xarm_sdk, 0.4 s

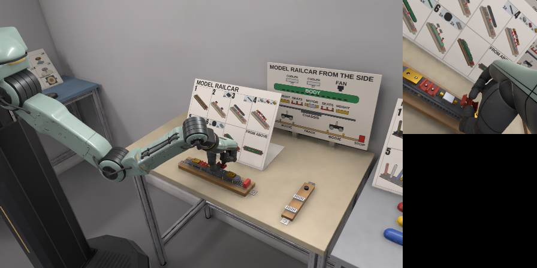R 711 157 63, 0 3 -100, 40 92 3, 7, tips 22 37 129, 24 73 130, 8 54 76, -14 51 68. Base. Camera 976 -675 723, -32 80 -51, 95 30 -12
arm.set_servo_cartesian([711.5, 156.6, 63.5, 178.5, -0.7, 156.3])
arm.set_gripper_position(53)
arm.move_thumb(22.1, 36.9, 128.5)
arm.move_index(23.9, 72.6, 130.3)
arm.move_middle(8.0, 53.7, 76.1)
arm.move_ring(-13.9, 50.8, 67.6)
base.move(0.0, 0.0, 0.0)

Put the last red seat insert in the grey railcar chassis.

arm.set_servo_cartesian([715.5, 155.6, 54.0, 178.4, 0.2, 156.3])
arm.set_gripper_position(0)
arm.move_thumb(22.4, 40.9, 127.1)
arm.move_index(24.4, 68.8, 128.5)
arm.move_middle(8.0, 53.7, 76.0)
arm.move_ring(-13.8, 50.8, 67.6)
